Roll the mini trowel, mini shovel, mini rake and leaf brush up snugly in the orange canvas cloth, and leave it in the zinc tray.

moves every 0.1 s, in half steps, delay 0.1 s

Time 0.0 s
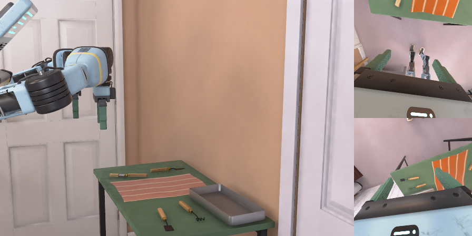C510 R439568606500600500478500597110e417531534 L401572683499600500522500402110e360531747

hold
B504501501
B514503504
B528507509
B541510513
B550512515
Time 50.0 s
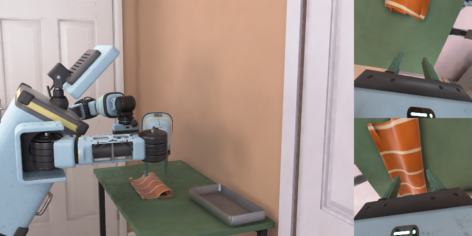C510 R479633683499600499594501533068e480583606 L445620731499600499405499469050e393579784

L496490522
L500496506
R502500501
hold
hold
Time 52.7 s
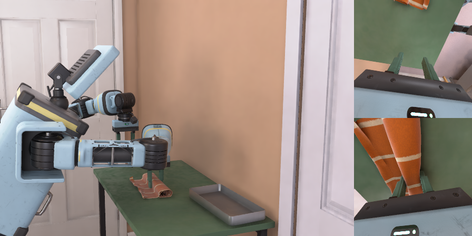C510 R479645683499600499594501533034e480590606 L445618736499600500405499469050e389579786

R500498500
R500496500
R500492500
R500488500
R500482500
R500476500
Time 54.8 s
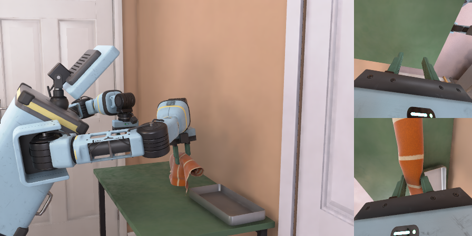C510 R509615663510599504593489536034e481575588 L445618736499600500405499469050e389579786

R580500448505496491500
R581500446503496491500
R581500446503498491500
R580500448503498491500
R580500448503498491500
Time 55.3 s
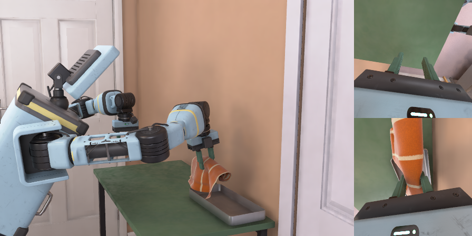C510 R531616648518598508590480538034e481576580 L445618736499600500405499469050e389579786

R581500446503498491500
R580502448503498491500
R572512458503498491500
R562524469503498492500
R541534485
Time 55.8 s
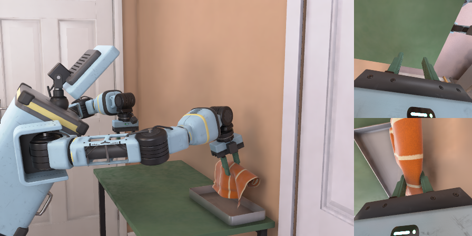C510 R553617634526596512587472540034e481578578 L445618735499600500405499469050e389579786

R522536499
R507524505
hold
hold
R500498500
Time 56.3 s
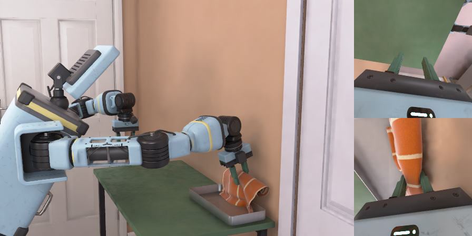C510 R559624632527595512587470540034e481581581 L445618736499600500405499469050e389579786

hold
hold
hold
R489510494499500502500
R476524489499500504500
R469534485498500506500
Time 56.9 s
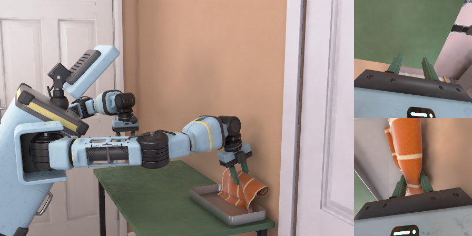C510 R559624632527595512587470540034e481581580 L445618736499600500405499469050e389579786

R467534484497500508500
R467534484494500511500
R469530487493500514500
R469528487494500517500
R467528484491500518500
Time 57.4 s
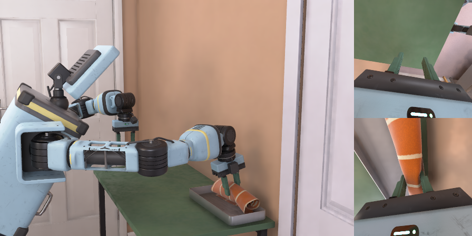C510 R549634628518598508589480541034e480585574 L445618736499600500405499469050e389579786

R467528484491500518500
R469526487492500516500
R475522487493500514500
R482518491495500513518
R491510497497500508500
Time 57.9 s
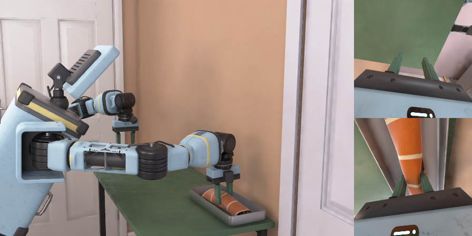C510 R541641624503600501591497542034e480588574 L445618736499600500405499469050e389579786

hold
hold
R500496500500500500503
R500484500
R500470500500500500503
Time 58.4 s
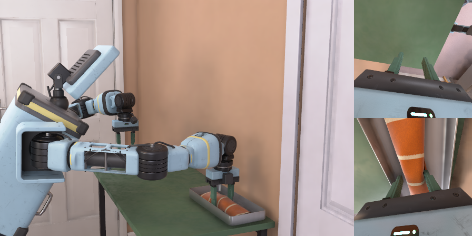C510 R540642623499600499591501542055e480588575 L445618736499600500405499469050e389579786

R500458500
R498452499
R492446497
R482444491e495468479
R469434485 Le497494501
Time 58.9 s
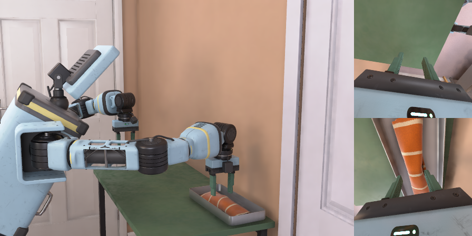C510 R539631623499600499591501542058e480583574 L445618736499600500405499469050e389579786

R456426480500500500503
R452422479 L500500500
R456428480
R466444484
R476464489e490478481
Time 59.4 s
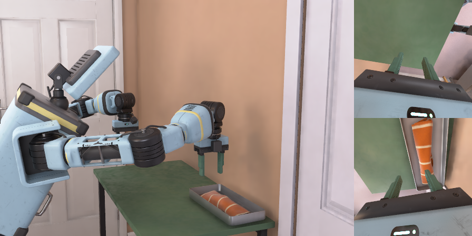C510 R528611618500600500591500542061e477574563 L445619736499600500405499469050e388578786

R489482494
R496494499
hold
hold
hold
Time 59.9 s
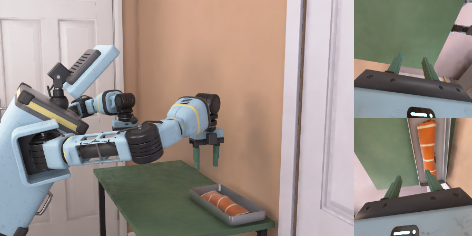C510 R525606616500600499591501541061e476571561 L445619736499600500405499469050e388578786

hold
hold
hold
hold
hold
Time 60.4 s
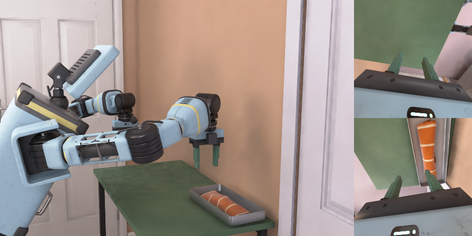C510 R525606616500600499591501541061e476571561 L445619736499600500405499469050e388578786

hold
hold
hold
hold
hold
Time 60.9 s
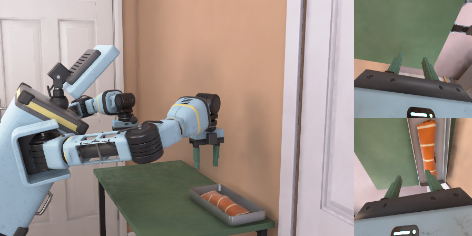C510 R525606616500600499591501541061e476571561 L445619736499600500405499469050e388578786

done
